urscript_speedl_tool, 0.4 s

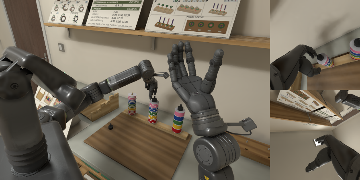R 146 72 362, -10 -99 2, -27 5 96, 96, tips 15 -12 123, 21 106 124, 4 106 125, -13 107 122, -28 104 102. L 115 447 862, 1 100 -1, -36 0 -93, 44, tips 14 -17 124, 24 -76 125, 6 -77 125, -10 -41 64, -22 -40 58. Base. Camera 692, 1 43 90, 100 -2 0

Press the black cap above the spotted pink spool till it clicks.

speedl(in_tool([0.000, -0.001, 0.000, 0.00, 0.00, 0.00]), a=5) # right
rq_move(0) # right
set_thumb([0.000, 0.000, 0.000]) # right
set_index([0.000, 0.000, 0.000]) # right
set_middle([0.000, 0.000, 0.000]) # right
set_ring([0.000, 0.000, 0.000]) # right
set_little([0.000, 0.000, 0.000]) # right
speedl(in_tool([0.002, 0.004, 0.027, 0.00, 0.00, 0.00]), a=5) # left
rq_move(138) # left
set_thumb([0.000, 0.000, 0.000]) # left
set_index([0.000, 0.000, 0.000]) # left
set_middle([0.000, 0.000, 0.000]) # left
set_ring([0.000, 0.002, 0.004]) # left
set_little([0.000, 0.000, 0.004]) # left
set_base([0.000, 0.000, 0.000])
